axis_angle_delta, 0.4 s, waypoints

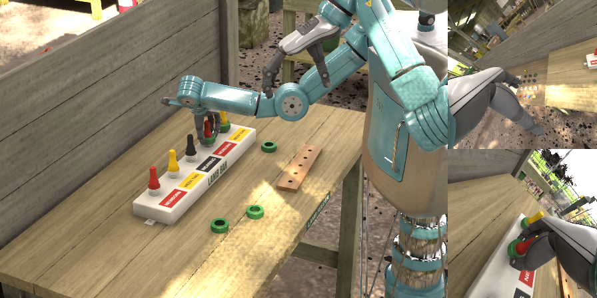R 491 -437 74, 0 0 -100, -70 -71 0, 40, tips 14 19 124, 24 74 125, 6 73 125. L 458 250 530, 0 0 -100, -100 0 0, 96, tips 15 12 123, 21 -106 124, 4 -106 125. Base. Camera 885 1430 1087, -20 -85 -48, -97 24 -2

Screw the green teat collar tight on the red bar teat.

right position: 0.0 0.0 0.0; rotation: -0.01 0.00 1.00 7.8; gripper: 4.3; thumb: 0.0 -0.2 0.0; index: 0.0 0.1 0.0; middle: 0.0 0.1 0.0
left position: 0.0 0.0 0.0
